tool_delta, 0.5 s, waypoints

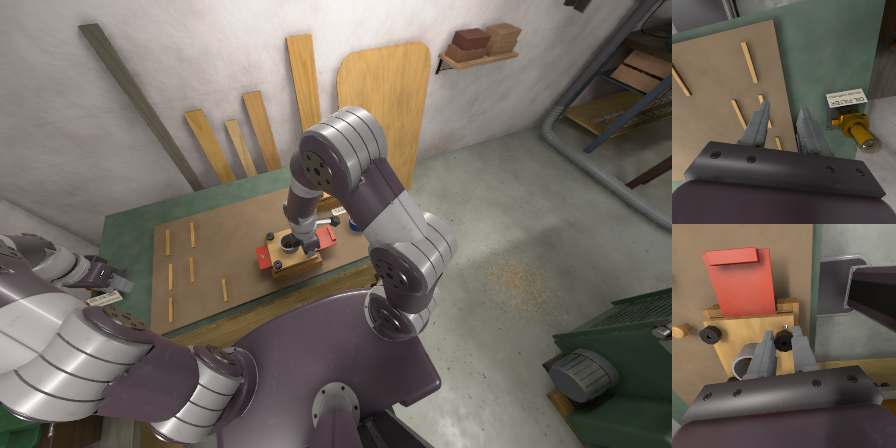R -86 654 320, -1 100 1, 46 1 -89, 25. L -604 621 187, 0 100 1, -100 0 -1, 40. Base. Camera 1614, 0 84 54, 100 0 0

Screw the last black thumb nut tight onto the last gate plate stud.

R505502506499500439475 L500500500 B500500500
